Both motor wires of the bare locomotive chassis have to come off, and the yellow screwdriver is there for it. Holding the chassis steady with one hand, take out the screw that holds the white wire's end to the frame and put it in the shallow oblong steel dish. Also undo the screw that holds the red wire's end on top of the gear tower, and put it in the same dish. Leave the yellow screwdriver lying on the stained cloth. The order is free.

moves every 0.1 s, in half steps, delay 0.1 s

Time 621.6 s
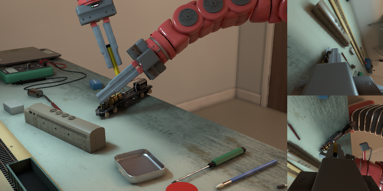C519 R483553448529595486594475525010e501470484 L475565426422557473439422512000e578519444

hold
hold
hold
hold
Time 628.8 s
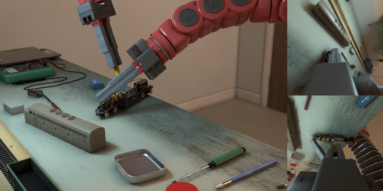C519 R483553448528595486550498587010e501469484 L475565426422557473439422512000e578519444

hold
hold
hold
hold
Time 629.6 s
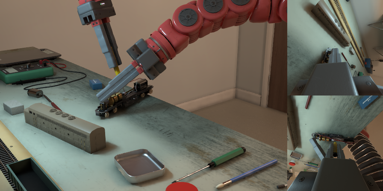C519 R483553448529595486548499588010e501469484 L475565426422557473439422512000e578519444

R506500499493478505500
R503500500492476504500
R503500500493478502500
R504500498496484502500
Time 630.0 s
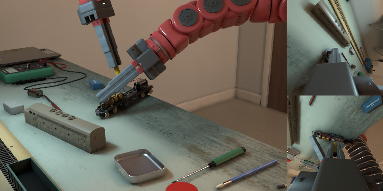C519 R483553448528595486537503593010e502469485 L475565426422557473439422512000e578519444

hold
R504500498499496502500
hold
hold
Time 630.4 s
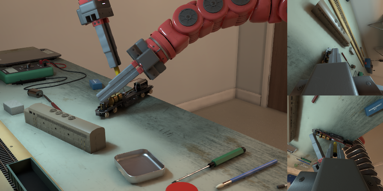C519 R483553448528595486530505595010e502469484 L475565426422557473439422512000e578519444

hold
hold
R504500498497492500500
R504500498496486502500
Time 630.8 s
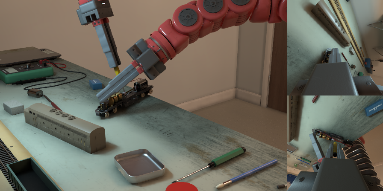C519 R483553448528595486530505595010e502469484 L475565426422557473439422512000e578519444

R504500498493480502500
R506500499492478504500
R506500499492476504500
R506500499492478504500
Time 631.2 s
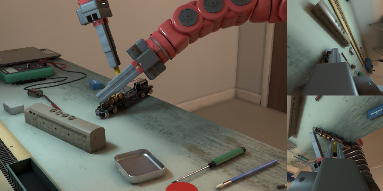C519 R483553448528595486521508597010e501469484 L475565426422557473439422512000e578519444

R504500498496484502500
hold
hold
hold
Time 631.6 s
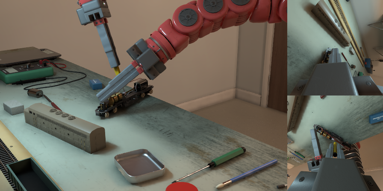C519 R483553448528595486511511599010e502469484 L475565426422557473439422512000e578519444

hold
hold
R504500498497492500500
R506500499493484502500
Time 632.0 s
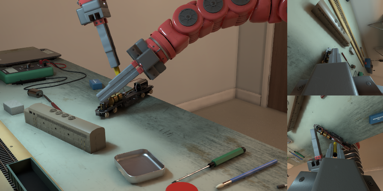C519 R483553448528595486511511599010e502469484 L475565426422557473439422512000e578519444

R506500499492480504500
R506500499492478504500
R504500498493476502500
R504500498493478502500
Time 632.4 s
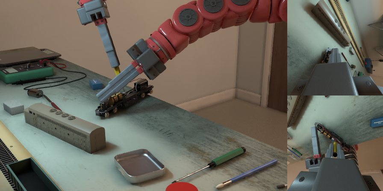C519 R483553448528595486501515599010e502469485 L475565426422557473439422512000e578519444

R505500497496484502500
hold
hold
hold
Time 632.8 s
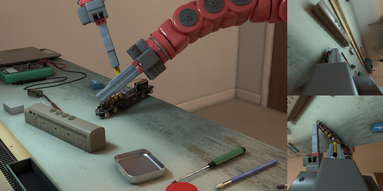C519 R484553448528595486491517598010e502469484 L475565425422557473439422512000e578519444

R504500498497492500500
R504500498494484501500
R506500499493480502500
R506500499492478504500
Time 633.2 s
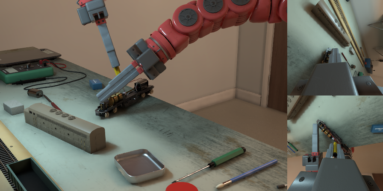C519 R483553448529595486487518598010e501469484 L475565425422557473439422512000e578519444

R506500499492476504500
R504500501492478504500
R504500498496484502500
hold
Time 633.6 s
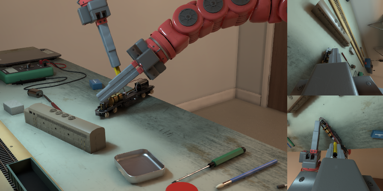C519 R484553448528595486475522594010e502469485 L475565426422557473439422512000e578519444

hold
hold
R506500499496492502500
R504500501493484502500
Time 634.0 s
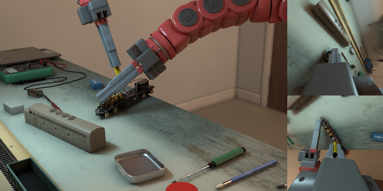C519 R484553448528595486471522593010e502469484 L475565425422557473439422512000e578519444

R503500500493480502500
R503500500493478502500
R504500498495476503500
R506500499493478505500
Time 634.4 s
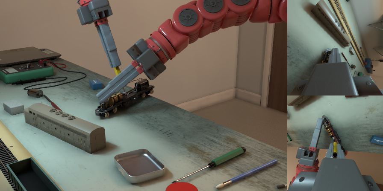C519 R484553448529595486462525589010e502469484 L475565426422557473439422512000e578519444

R506500499495484503500
hold
hold
hold
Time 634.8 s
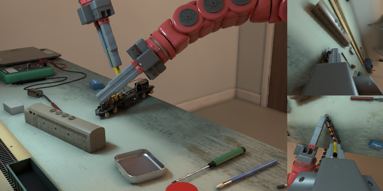C519 R484553448528595486453527584010e502469485 L475565426422557473439422512000e578519444

hold
R503500500497492500500
R504500498496484502500
R503500500493480502500
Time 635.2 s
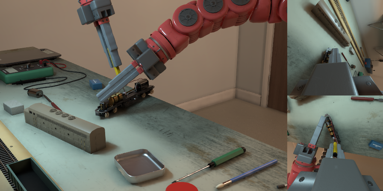C519 R484553448528595486452527583010e502469485 L475565426422557473439422512000e578519444

R504500498495478503500
R503500500493476502500
R504500498495476503500
R504500501495484503500
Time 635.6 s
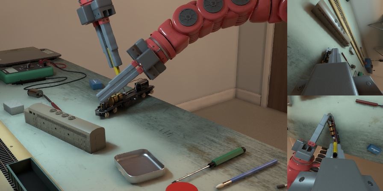C519 R484553448529595486442529576010e502469484 L475565426422557473439422512000e578519444

hold
hold
hold
hold
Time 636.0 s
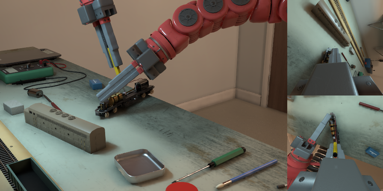C519 R484553448528595485436530571010e502469485 L475565426422557473439422512000e578519444

R504500498499492502500
R503500500496484502500
R504500498495478503500
R503500500493478502500
